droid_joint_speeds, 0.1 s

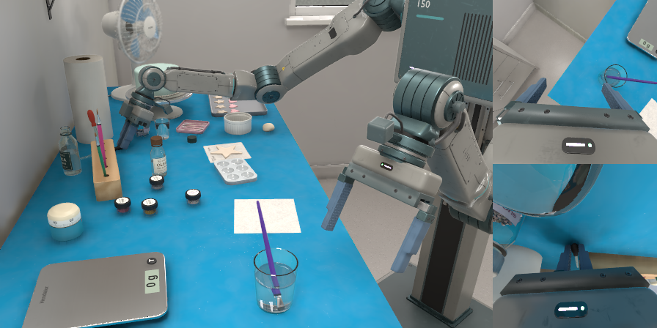R joints 34 41 61 44 -70 161, 707 -638 17, 53 0 -85, 1 100 0, 14. L joints 44 0 93 0 -109 0, 732 240 177, 48 0 -88, 0 -100 0, 110. Torso joints 752. Camera 1172 546 542, -55 -71 -44, -79 61 0

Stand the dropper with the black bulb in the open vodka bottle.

[0.05, 0.08, 0.14, 0.03, -0.18, 0.08, 0.90, 0.00, 0.00, 0.00, 0.00, 0.00, 0.00, 0.00, 0.000]
